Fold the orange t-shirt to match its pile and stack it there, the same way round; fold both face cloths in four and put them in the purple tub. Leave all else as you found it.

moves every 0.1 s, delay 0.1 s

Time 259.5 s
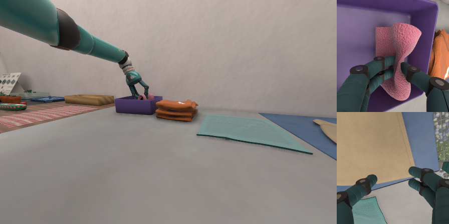C514 R602496260500600500442500419052t500465646i512534647m488534647e625449189 L464520410543590497587458474005t500519645i512497646m488497645e427466338 E536514

L498505500501499502500
L497505501500499502500
L496504501500500503500
L497504501501500503500
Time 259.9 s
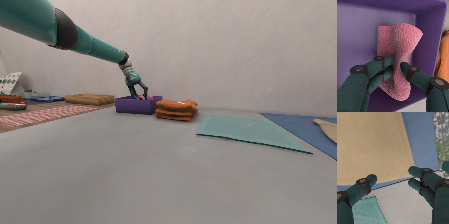C514 R602496260500600500442500419052t500465646i512534647m488534647e625449189 L463522410540592498588461474005t500519645i512497646m488497645e426466338 E536514

L497504501501500502500
L497504501501500502500
L497504501501499502500
L496505501501499503500
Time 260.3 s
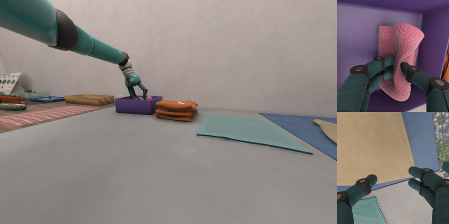C514 R602496260500600500442500419052t500465646i512534647m488534647e625449189 L461524410537593499589464473005t500519645i512497646m488497645e426466338 E536514

L496505501501500503500
L497504501501500503500
L498504501501499503500
L497504501501499503500
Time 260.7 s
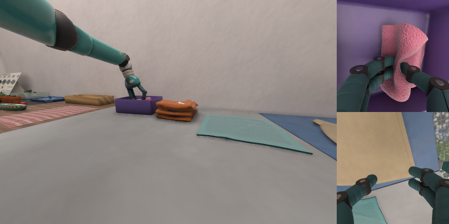C514 R602496260500600500442500419052t500465646i512534647m488534647e625449189 L460526411532595500591469473005t500519645i512497646m488497646e426466338 E536514

L497504501500500503500
L497504501500500503500
L497505501501500503500
L497505500501500503500
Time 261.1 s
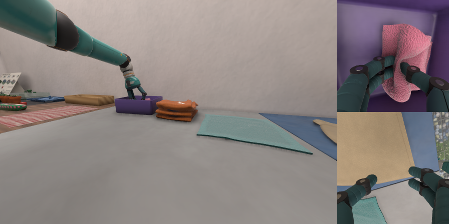C514 R602496260500600500442500419052t500465646i512534647m488534647e625449189 L458528411528596501593473473005t500519645i512497646m488497646e426466338 E536514

L497504500501499503500e499496500
L497504501501499503500
L497504501501500503500
L498503501501500502500
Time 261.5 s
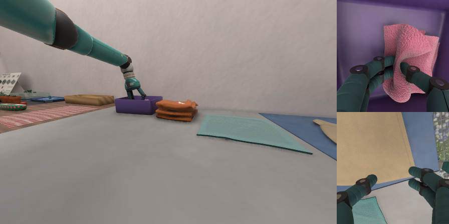C514 R602496260500600500442500419052t500465646i512534647m488534647e625449189 L457530412524597503594478473005t500518645i512496647m488497646e426465338 E536514

hold
hold
L500501500
L500501500500500501500
L499501501501499503500
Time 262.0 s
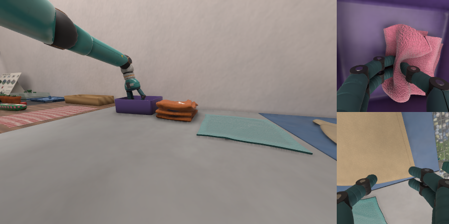C514 R602496260500600500442500419052t500465646i512534647m488534647e625449189 L456530412522597504594480473005t500518644i512496647m488497646e425465338 E536514

L497500501501499505500
L496500501502499506500
L496500502502499508500
L495500502502499508500
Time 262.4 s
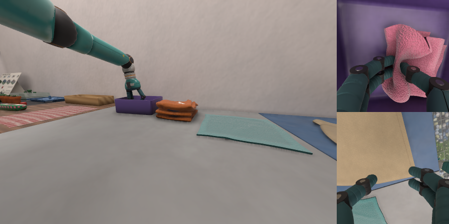C514 R602496260500600500442500419052t500465646i512534647m488534647e625449189 L455530412515599506596487474005t500518644i512496647m488497646e425464338 E536514

L496500502502499508500
L495500502503499508500
L496500501502499508500
L495500501502499508500
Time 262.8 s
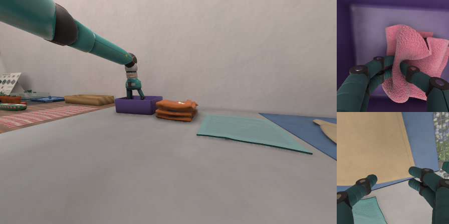C514 R602496260500600500442500419052t500465646i512534647m488534647e625449189 L452530413503599510597500475005t500518644i512496647m488496646e426463338 E536514

L497501501502500507500
L497500502502500505500
L498500501501499503500
hold
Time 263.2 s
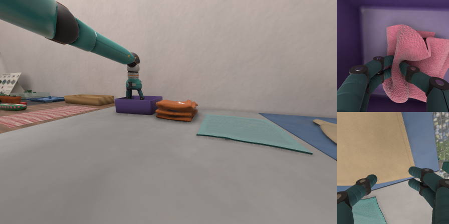C514 R602496260500600500442500419052t500465646i512534647m488534647e625449189 L451530414494599512597509476005t500517644i512496647m488496646e427462338 E536514

hold
L500499500499501497500
L500497500498501493500
L501494501497501491500
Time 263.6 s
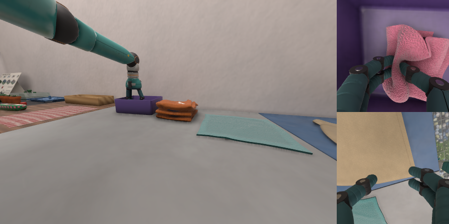C514 R602496260500600500442500419052t500465646i512534647m488534647e625449189 L451529414497599511597506475005t500517644i512496647m488496646e427462338 E536514

L502493501497501489500
L503493499496502487500
L502492499495502486500
L504493499495502485500
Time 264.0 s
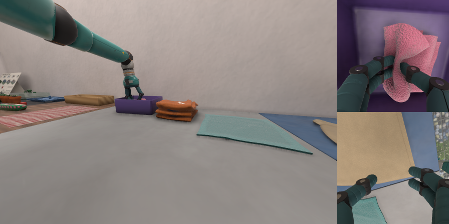C514 R602496260500600500442500419052t500465646i512534647m488534647e625449189 L452526413514599506596488473005t500518644i512496647m488497646e426463338 E536514

L505495499496501485500
L505496498496501486500
L504496498496502488500
L504497499496501490500
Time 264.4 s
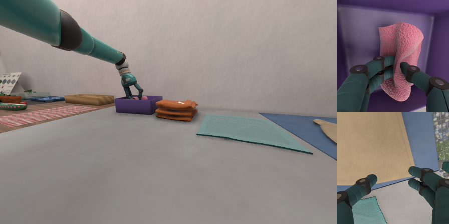C514 R602496260500600500442500419052t500465646i512534647m488534647e625449189 L455524413535594499590466473005t500519645i512497646m488497646e428466339 E536514

L504499499497501492500
L503499499499500495500
hold
L499500500500500500500
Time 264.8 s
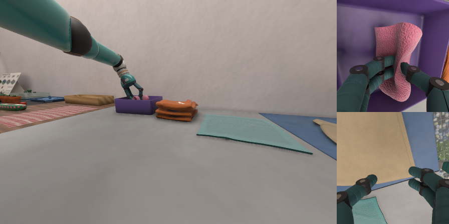C514 R602496260500600500442500419052t500465646i512534647m488534647e625449189 L456523412544590496586456473005t500519645i512497646m488497645e434469340 E536514

hold
hold
hold
L501497499
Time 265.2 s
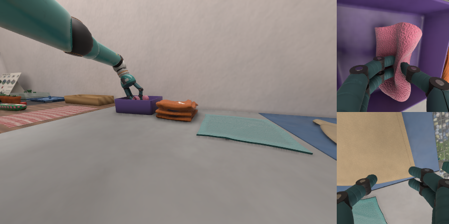C514 R602496260500600500442500419052t500465646i512534647m488534647e625449189 L456523412544590495586456473005t500519645i512497646m488497645e434469340 E536514

L502494499500500499500
L502491499499500498500
L503490499
L505490499499500499500
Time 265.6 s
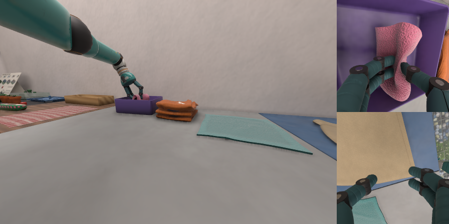C514 R602496260500600500442500419052t500465646i512534647m488534647e625449189 L457520412546589495585455473005t500519645i512497646m488497645e434468340 E536514

L504489498499500498500
L506488498
L506487498500500498500
L508486498499500498500
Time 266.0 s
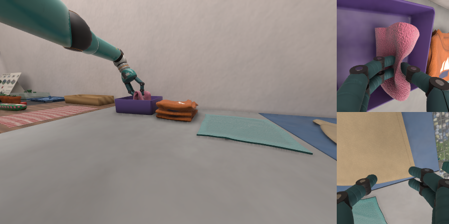C514 R602496260500600500442500419052t500465646i512534647m488534647e625449189 L459515411547588494584453474005t500519645i512497646m488497645e434466340 E536514

L508485498499500498500
L511485497499500497500
L510484497
L511487497499501498500
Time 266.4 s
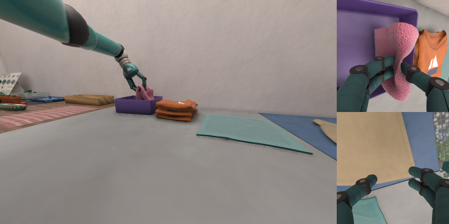C514 R602496260500600500442500419052t500465646i512534647m488534647e625449189 L463509410550586493583450474005t500519645i512497646m488497645e433463340 E536514

L513490496499501497500
L515495496499500497500
L514499496500500497500
L514501496500500497500
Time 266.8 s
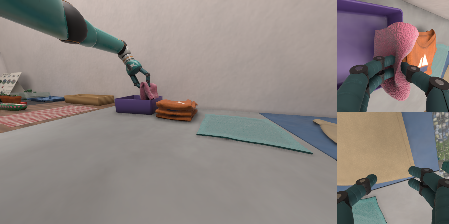C514 R602496260500600500442500419052t500465646i512534647m488534647e625449189 L469505408553584492581447474005t500519645i512497646m488497645e432462340 E536514

L515501495499500497500
L513500496
L510501497499500498500
L507505498
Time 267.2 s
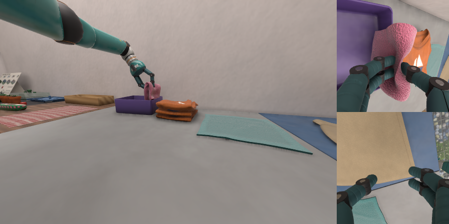C514 R602496260500600500442500419052t500465646i512534647m488534647e625449189 L475505407556582491579444474005t500519645i512497646m488498645e429462339 E536514

L505508498
L504509499
L503509500
hold
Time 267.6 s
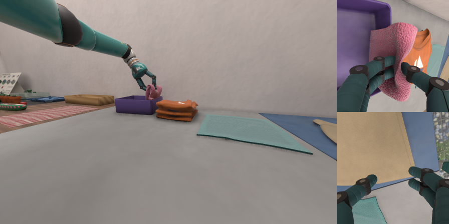C514 R602496260500600500442500419052t500465646i512534647m488534647e625449189 L478509406557582491578443475005t500519645i512497646m488498645e429463339 E536514

hold
L500500500
hold
hold
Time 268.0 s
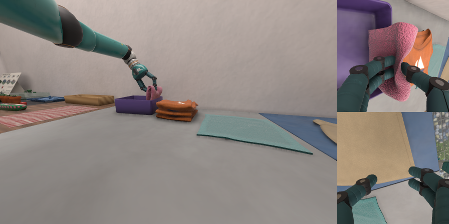C514 R602496260500600500442500419052t500465646i512534647m488534647e625449189 L478510406557582491578443475005t500519645i512497646m488498645e429464339 E536514

hold
L496501501500500501500
L491502502
L488503503501500502500
L487504503501500502500
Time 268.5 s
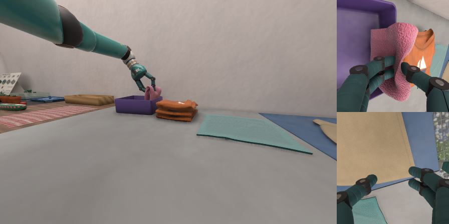C514 R602496260500600500442500419052t500465646i512534647m488534647e625449189 L475510407556583491579444475005t500519645i512497646m488498645e429464339 E536514

L485505504501500503500
L484507505501500503500
L483508505501500504500
L483509504502499505500
